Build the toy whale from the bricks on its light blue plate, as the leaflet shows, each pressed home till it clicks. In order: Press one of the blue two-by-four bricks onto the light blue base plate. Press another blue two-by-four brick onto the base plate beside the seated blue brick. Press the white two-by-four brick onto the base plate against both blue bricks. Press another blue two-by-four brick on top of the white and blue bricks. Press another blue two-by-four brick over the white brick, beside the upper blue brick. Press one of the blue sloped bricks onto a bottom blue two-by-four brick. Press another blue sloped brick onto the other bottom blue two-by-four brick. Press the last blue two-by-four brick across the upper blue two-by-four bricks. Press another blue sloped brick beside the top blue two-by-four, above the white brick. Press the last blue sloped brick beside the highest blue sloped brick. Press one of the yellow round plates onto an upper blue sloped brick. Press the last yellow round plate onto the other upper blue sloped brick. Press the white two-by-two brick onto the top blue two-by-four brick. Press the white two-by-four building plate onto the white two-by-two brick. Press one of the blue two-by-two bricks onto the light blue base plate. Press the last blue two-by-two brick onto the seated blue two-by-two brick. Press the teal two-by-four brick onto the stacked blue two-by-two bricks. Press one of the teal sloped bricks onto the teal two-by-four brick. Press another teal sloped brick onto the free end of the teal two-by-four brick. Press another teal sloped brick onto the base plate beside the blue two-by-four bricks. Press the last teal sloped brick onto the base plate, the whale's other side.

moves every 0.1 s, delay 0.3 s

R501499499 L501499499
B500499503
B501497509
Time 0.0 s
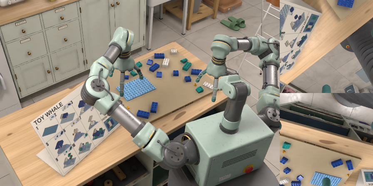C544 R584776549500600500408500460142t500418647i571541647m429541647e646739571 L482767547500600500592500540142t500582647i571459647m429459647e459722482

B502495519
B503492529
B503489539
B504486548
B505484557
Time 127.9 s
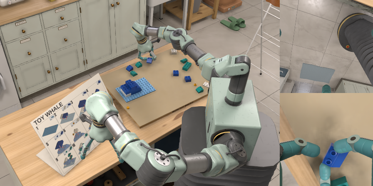C544 R512831673534593511464523410029t500481630i522508632m477511632e552763631 L466767451500600500509500600142t500582647i571459647m429459647e513723399

R468481435500519500500
R468481435499520500500
R468481435499520500500
R468481435499520500500
R468482436500519500500
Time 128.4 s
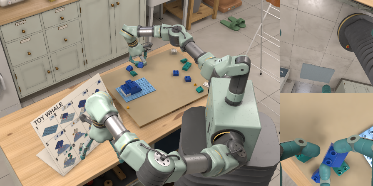C544 R499823649536593503445524420029t500481630i522508632m477511632e545758627 L466767451500600500509500600142t500582647i571459647m429459647e513723399

R471487439500516500500
R474495445500513500500
R481505458499508500500
R487511472499505501500
R495510486
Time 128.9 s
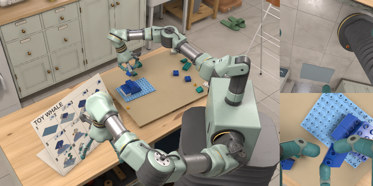C544 R484817618535593493424524440029t500481630i522508632m477511632e534756619 L466767451500600500509500600142t500582647i571459647m429459647e513723399

R499505495
R501500499500500500500
hold
hold
hold
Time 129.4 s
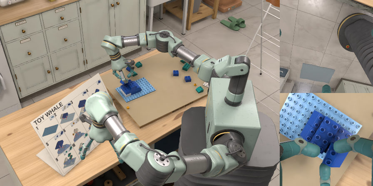C544 R480820611534593490421523443029t500481630i522508632m477511632e531759616 L466767451500600500509500600142t500582647i571459647m429459647e513723399

hold
R503505498503506503500e505504504
R504511497506512506500e511508510
R505515498506512506500
R504514499
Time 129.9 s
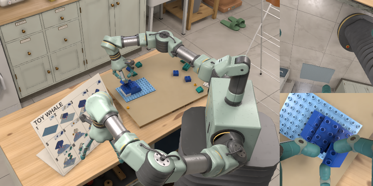C544 R480821611534594491420523445029t500481630i522508632m477511632e531760617 L466767451500600500509500600142t500582647i571459647m429459647e513723399

R503509500
hold
hold
hold
R502498499
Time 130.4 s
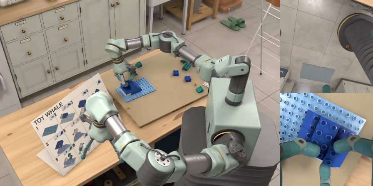C544 R481826611528596492414522455029t500481630i522508632m477511632e535763620 L466767451500600500509500600142t500582647i571459647m429459647e513723399

hold
hold
hold
R502498499i492499496
Rt500497501i495501497m506499497
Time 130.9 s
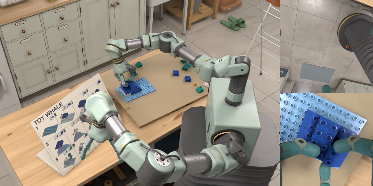C544 R481826611528596492414522454029t500481630i522508632m477511632e535763620 L466767451500600500509500600142t500582647i571459647m429459647e513723399

R503498500t500493502i500503499m501502499
R503498500t500491503i504506501m498504500
R503497500t500493502i504506501
Rt500496501i504505501m497503501
R502496499i502502500m499501500
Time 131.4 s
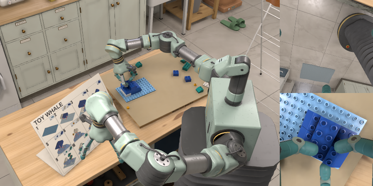C544 R482826611528596492414522454038t500473632i523512632m476513632e536763620 L466767451500600500509500600142t500582647i571459647m429459647e513723399

R502495499m499500500
R501489499501500500500
R499484499502500503500
R498485498508498510500
R498490497513497517500
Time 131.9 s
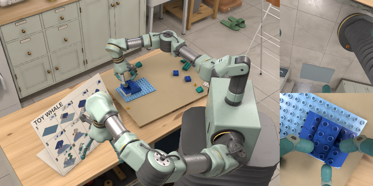C544 R482825611528596492414522454043t500471632i526515632m474515632e536762621 L466767451500600500509500600142t500582647i571459647m429459647e513723399

R499494496512497516500
R500496497
hold
hold
hold
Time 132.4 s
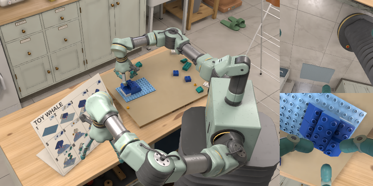C544 R480821611511599506412512454044t500471632i526515632m474515632e542761625 L467767451500600500509500600142t500582647i571459647m429459647e513723399

hold
hold
R502499499500499500500t500509500i493496500m507496500
R502500499500498500500t500513500i490494500m510494500
R502502499500497500500i490494500m510494500
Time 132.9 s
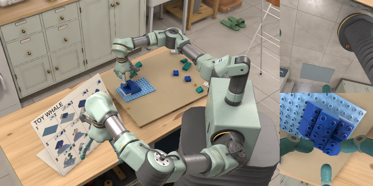C544 R480821611511599506412512454043t500471632i526515632m474514632e542761625 L466767451500600500509500600142t500582647i571459647m429459647e512723399

R502502499500496500500i493496500
R502502499500496500500t500501498i494497497m506497497
R502502499500497500500t500499500i498499500m503499500
R502502499500497500500t500502501i498499501m502499501
R502502499500497500500t500503501
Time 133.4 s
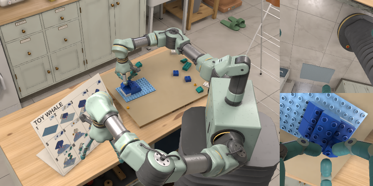C544 R480822611511599506414512450017t500483632i514508632m486508632e543761625 L466767451500600500509500600142t500582647i571459647m429459647e513723399

R501502499t500505497i492495495m508495495
R501503500t500501500i499499500m501500500
R500502501
R499501502
R499500500m498501501
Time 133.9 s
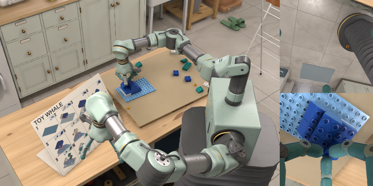C544 R481824611511599506416512447007t500487631i509505630m491505630e543762626 L466767451500600500509500600142t500582647i571459647m429459647e513723399

R500500497i501501501
R502500496i501502501
R503500497m498501501
R504500499500501500500i502502501
R504500501
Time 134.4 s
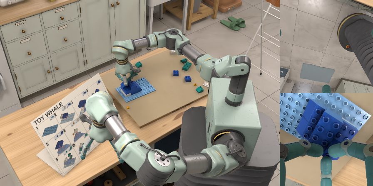C544 R480824611510599506416512447011t500486633i511506632m488506632e542762625 L466767451500600500509500600142t500582647i571459647m429459647e512723399

R502502501
R501504500i502501501
R500509499
R501515499i501501502m499501502
R501519500
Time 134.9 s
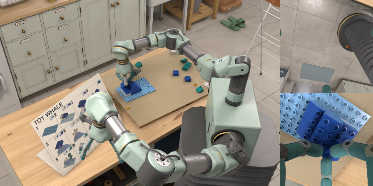C544 R480825611510599506416512448012t500486633i512507632m488506632e543763626 L466767451500600500509500600142t500582647i571459647m429459647e512723399

R502520500m499503503
R503520501i502504505m499504505
R503518502m499505506
R504512502t500499503i502506507m498506507
R504505503i503507508m497507508
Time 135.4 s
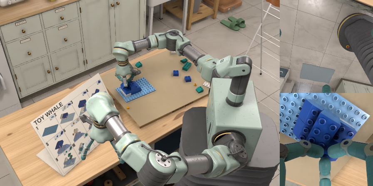C544 R480826610508599506415510448009t500487630i511504629m489504629e542764625 L467767450500600500509500600142t500582647i571459647m429459647e512723399

R504498502t500498503i503508508m496507508
R503492502t500498503i504508508m495507508
R502487501t500499501m494506507
R502484500t500500499i504505504m494504504
R502486499i501500500m498500500
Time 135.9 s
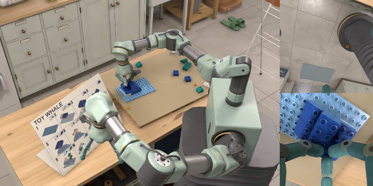C544 R480825611510599506415512448012t500486634i512508634m490508634e543763625 L466768451500600500509500600142t500582647i571459647m429459647e512723399

Ri498496496m502496496
Rm503496496
Ri498497497m502497497
Rm501498498
hold
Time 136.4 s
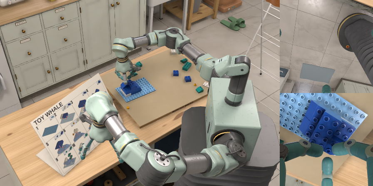C544 R480821611510599506416512448014t500486633i513508634m487508634e543761626 L466767451500600500509500600142t500582647i571459647m429459647e513723399

Ri500499499
R502497503500493500500t500492500i507504499m493504500
R502495511499481499500t500484500i514508500m486508500
R502495520498468498500
R502498525498459497500i508505500
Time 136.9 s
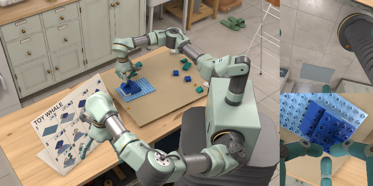C544 R480821611511599506416512447016t500484633i514508633m486508633e543760626 L466767451500600500509500600142t500582647i571459647m429459647e513723399

R502503525498455497500
R502505523499452497500
R502505521499451496500
R502505520500451496500
R502504519501452496500
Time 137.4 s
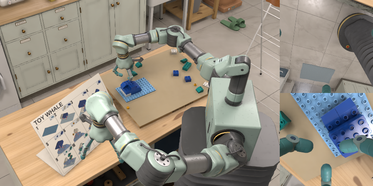C544 R481821621510599509461512409044t500470633i526515633m474515633e545758627 L466767451500600500509500600142t500582647i571459647m429459647e513723399

R502505518501452496500
R502504518502451496500
R502504518502451497500
R503504517503451497500
R503504517503452497500
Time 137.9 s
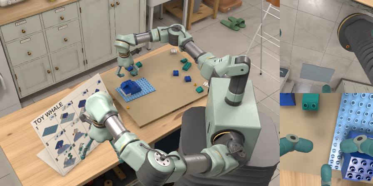C544 R481824631507598516534513407045t500470633i526515633m474515633e547757628 L466767451500600500509500600142t500582647i571459647m429459647e513723399

R503504517503452498500
R502504518503452498500
R503505519504451499500
R503505519504451500500
R503505520504451501500
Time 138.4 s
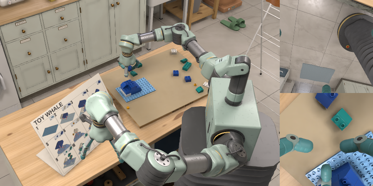C544 R481826639496598521588514455045t500470633i526515633m474515633e554758631 L466767451500600500509500600142t500582647i571459647m429459647e513723399

R503505521504452501500e518503507
R503506523504452501500
R503506526504452502500
R503507527503456502500
R503506527503465503500
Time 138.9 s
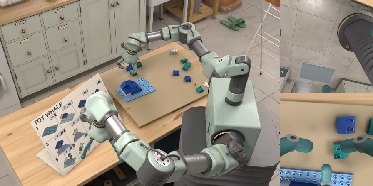C544 R481830648480596518595514527045t500470633i526515633m474515633e563759635 L466767451500600500509500600142t500582647i571459647m429459647e512723399

R502504521502477502500
R502502512501488501500
hold
R501498499
hold
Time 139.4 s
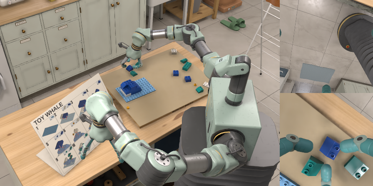C544 R482833659471595509571515569045t500470633i526515633m474515633e567762637 L466767451500600500509500600142t500582647i571459647m429459647e512723399

hold
R502505498
R503511497
R503516497
R502513498
R501508498
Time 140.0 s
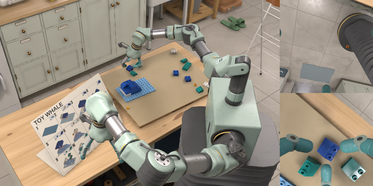C544 R482835659471595509570515570045t500470633i526515633m474515633e567763636 L466767451500600500509500600142t500582647i571459647m429459647e512723399

hold
hold
R501498499
hold
Rt500502500i496498500m504498500
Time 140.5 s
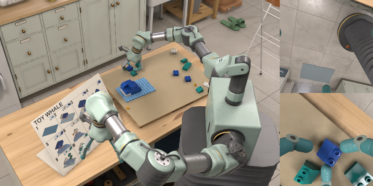C544 R482839658471595509570515569045t500470633i526515633m474515633e566764636 L466767451500600500509500600142t500582647i571459647m429459647e512723399

Rt500510500i491495500m505498500
R501498500501500500500i496497500m505498500
Rt500505500i496497500m505497500
R501498499500500501500t500502500i500500499m501500499
Rt500498499i496499498m503499498
Rt500500498i493498496m506498496
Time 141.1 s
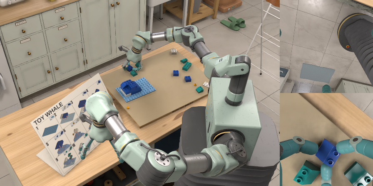C544 R482839659471595510570514570033t500479633i523512634m477512634e566764636 L466767451500600500509500600142t500582647i571459647m429459647e512723399

R502498499500499501500t500502497i491496495m508496495
Rt500503498
Ri491497496m509497496
R501498499500500500500
R501498499500501499500
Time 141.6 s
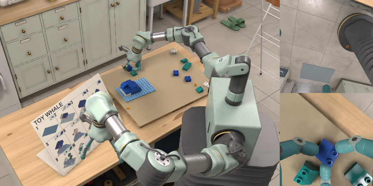C544 R482839659469595509570516570030t500480630i522509632m477511632e567764637 L466767451500600500509500600142t500582647i571459647m429459647e512723399

R500497499501501499500
R501488498
R501478495
R501465486500501500500
R500458473500503500500
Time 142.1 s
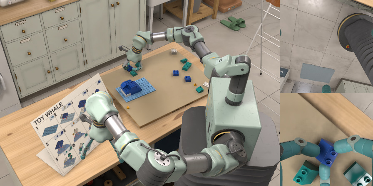C544 R482838659470595510570515570030t500481630i522508632m476510633e566764636 L466767451500600500509500600142t500582647i571459647m429459647e512723399

R500461454500504500500
R500470440500506500500
R500479430500507500500e492488497
R499482428500508500500
R499483427500507500500
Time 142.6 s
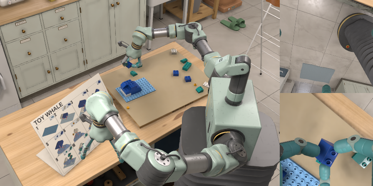C544 R482823645471595511573515567030t500481630i522508632m476510633e570759637 L466767451500600500509500600142t500582647i571459647m429459647e512723399

R499485429499507499500
R500491433499506499500
R500498441499505500500
R500507455500503500500
R501511470
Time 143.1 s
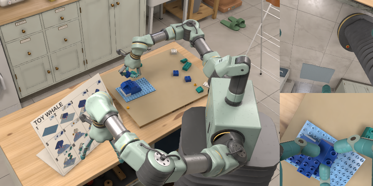C544 R481817612472595515581515557030t500481630i522508632m476510633e562754634 L466767451500600500509500600142t500582647i571459647m429459647e512723399

R501510485
hold
hold
R501498499
hold
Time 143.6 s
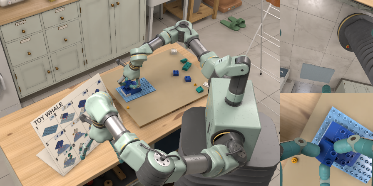C544 R481821602473595515582514556030t500481630i522508632m476510633e555755632 L466767451500600500509500600142t500582647i571459647m429459647e512723399

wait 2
R500505499500504495500
R499511500499508491500
R499515501499507491500
R501513502
R502508502500501499500
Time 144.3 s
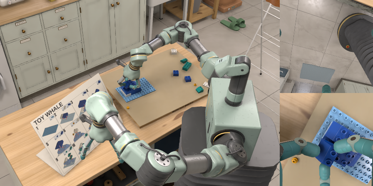C544 R481822602476596515583512554030t500481630i522508632m476510633e553754630 L466767451500600500509500600142t500582647i571459647m429459647e513723399

hold
hold
hold
hold
hold
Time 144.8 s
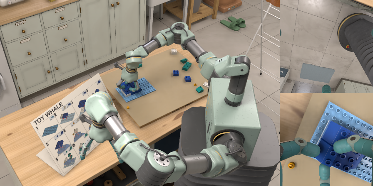C544 R481826603482597516587508549029t500481630i522508632m476510633e551756630 L466767451500600500509500600142t500582647i571459647m429459647e513723399

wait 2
Ri493499497m509498496
R500499499t500497501i496501498m506500497
R499498498t500492502i502504500m501503499
Rt500490503i504506501m498504500
Rt500493502i504506501m498504500
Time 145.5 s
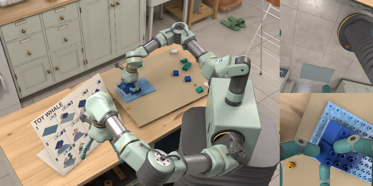C544 R481827603482597516587508549031t500479630i522508631m476511633e551756630 L466767451500600500509500600142t500582647i571459647m429459647e512723399

R500498499i504505501
R500497499i503505501
R500495499i503504501
R501489499499500500500i502502501
R502484499496500499500i500499500
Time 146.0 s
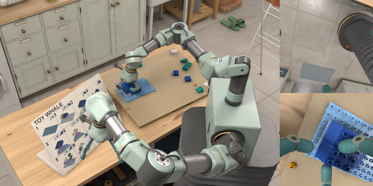C544 R480826602482597516587508549043t500471633i526515632m475515632e550756629 L466767451500600500509500600142t500582647i571459647m429459647e513723399

R503484500487499496500i499498500
R503488501479498493500
R502494501481498494500
Ri499499500
hold
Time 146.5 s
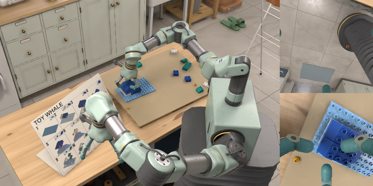C544 R481821602487599503587510549044t500470633i526516633m475515633e552755630 L466767451500600500509500600142t500582647i571459647m429459647e513723399

hold
hold
R502499499500499500500t500509500i493496500m507496500
R502501499t500513500i490494500m510494500
R501502500500498500500t500512500i489494500m510494500
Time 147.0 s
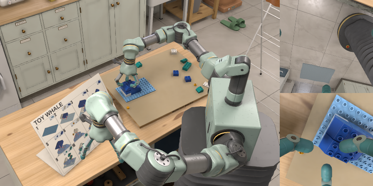C544 R481821602489599494586512549043t500471633i525515633m475515633e553756631 L466767451500600500509500600142t500582647i571459647m429459647e513723399

R501502499t500503500i496498500m504497500
R501502499500498500500t500501497i494496496m506496496
Rt500499500i497498500m503498500
R501502499500498500500t500502501m503498501
R501501500t500503501
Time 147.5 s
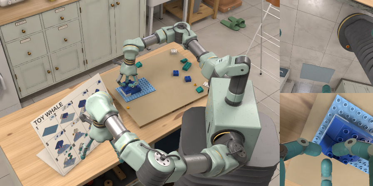C544 R481822602489599493585512551019t500482632i515509632m485509632e553756631 L466767451500600500509500600142t500582647i571459647m429459647e513723399

R501503499501499500500t500504497i494497496m506497496
R501503499t500510493i486492489m514492489
R501503500t500501501i501500501m499501501
Rm495503504
R500499499i505504504
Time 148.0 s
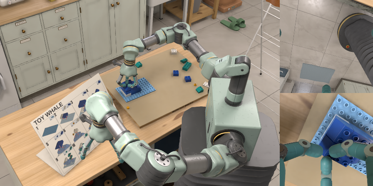C544 R481824602490599494584512553003t500488629i507504629m493504629e553757631 L466767451500600500509500600142t500582647i571459647m429459647e513723399

R500499497
R501500496i502502501
R503500497i502501501m498501501
R504500499
R504500501m498501502
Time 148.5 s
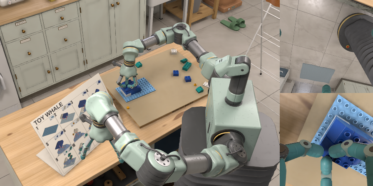C544 R481824602490599494584512552011t500487633i511507632m489506632e552757631 L466767451500600500509500600142t500582647i571459647m429459647e513723399

R502501501i501502502
R501504500
R500509500m499502502
R500515500e493504497
R501519500
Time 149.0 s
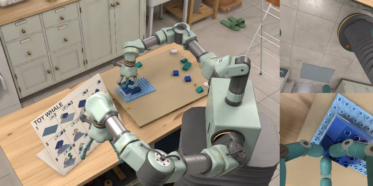C544 R481825602489599494584512552012t500486633i512507632m488507632e553757631 L466767451500600500509500600142t500582647i571459647m429459647e513723399

R502521500
R502521500
R501519501i503503506m496503506
R500512502i504504508m495504508
R501505502i505505510m494504510
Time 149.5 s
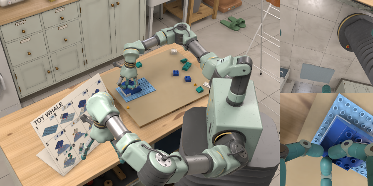C544 R481826601489599494584513553008t500486633i510505628m491506628e552757631 L467767450500600500509500600142t500582647i571459647m429459647e512723399

R501497502i506506510m493504510
R502492502i508506509m492504510
R502487502i509505507m492503508
R503484500m493502505
R503486499i503500501
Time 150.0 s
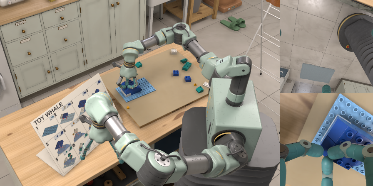C544 R480825601490599494584511553011t500486633i510508634m489508634e552756630 L466768450500600500509500600142t500582647i571459647m429459647e512723399

Ri497497496m503498496
Ri496497495m505497495
Rm504498495
Ri498499498m502499497
Ri499499499
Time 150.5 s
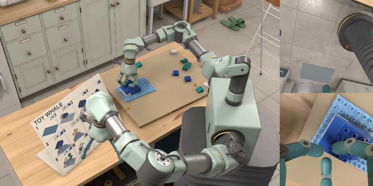C544 R481821602490599494584512553015t500486633i514508635m486508635e553755631 L467767451500600500509500600142t500582647i571459647m429459647e513723399

hold
R507499500t500495500i504502500m496502500
R517500502
R532503506500499499500
R548505511500498499500
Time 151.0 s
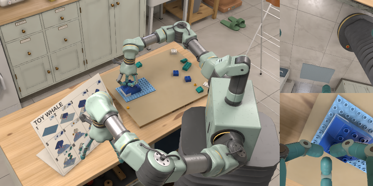C544 R482821602490599494584512553016t500484633i514508633m486508632e553755631 L466767451500600500509500600142t500582647i571459647m429459647e512723399

R561507514501497498500
R570508515501496498500
R573509516502495497500
R574509516502495497500
R574510516502494497500
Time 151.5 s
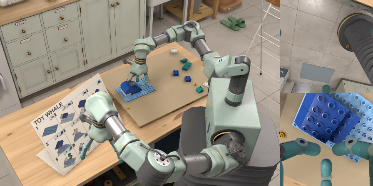C544 R502824607492599495583510555021t500481633i516509633m484509633e572759638 L466767451500600500509500600142t500582647i571459647m429459647e513723399

R574509515502494497500
R575509515502494497500e571523493
R575509515502495497500e574522488
R575510516502495497500e574521481
R575510516502495497500e574513475
